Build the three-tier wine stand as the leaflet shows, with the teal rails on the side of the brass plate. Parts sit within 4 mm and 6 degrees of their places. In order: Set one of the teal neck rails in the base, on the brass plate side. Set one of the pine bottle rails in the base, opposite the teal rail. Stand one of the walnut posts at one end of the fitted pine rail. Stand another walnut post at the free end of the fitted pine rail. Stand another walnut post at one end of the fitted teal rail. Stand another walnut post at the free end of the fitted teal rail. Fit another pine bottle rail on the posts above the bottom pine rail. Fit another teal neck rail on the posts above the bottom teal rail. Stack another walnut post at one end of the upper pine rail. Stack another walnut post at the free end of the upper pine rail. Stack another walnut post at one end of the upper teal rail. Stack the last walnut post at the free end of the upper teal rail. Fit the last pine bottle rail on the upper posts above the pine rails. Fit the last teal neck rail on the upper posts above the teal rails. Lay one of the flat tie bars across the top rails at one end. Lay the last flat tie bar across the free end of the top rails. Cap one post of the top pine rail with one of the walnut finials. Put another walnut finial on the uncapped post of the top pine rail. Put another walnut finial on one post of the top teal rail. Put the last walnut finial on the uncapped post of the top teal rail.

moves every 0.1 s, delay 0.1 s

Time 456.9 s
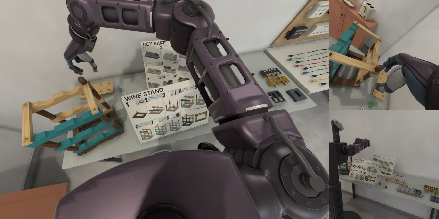C563 R434577329497600499401497486038t513514604i520565605m505565605r491534555l482533550e520537320

R560511515499507499500e560501508
R558514515499507499500e557506504
R557516515500506499500e556507500
R557517515500506499500
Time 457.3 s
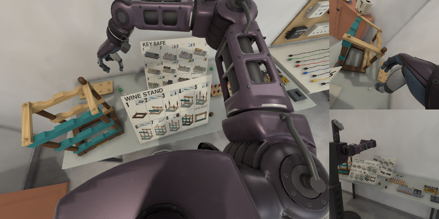C563 R456581336497600499400497496038t513514604i520565605m505565605r491534555l482533550e543536324

R557517515500506499500
R556517515500506499500
R556517517500506499500
R555517517500505499500e543511486
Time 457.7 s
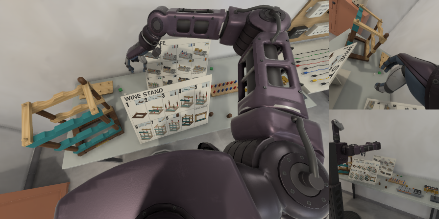C563 R478588342497600500400497504038t513514604i520565605m505565605r491534555l482533550e563540322

R554518518500505499500e539511485
R554519518500505499500e537510483
R555520518500506499500e533512483
R555521516500506499500e531511482
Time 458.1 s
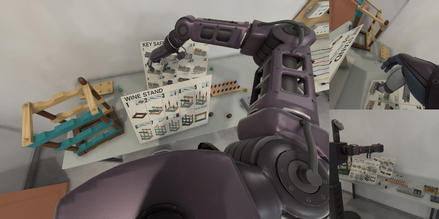C563 R500595350498600500401498511038t513514604i520565605m505565605r491534555l482533550e578545316

R555523514500507499500
R554524511500508499500
R554526508500509499500
R554526505500509499500
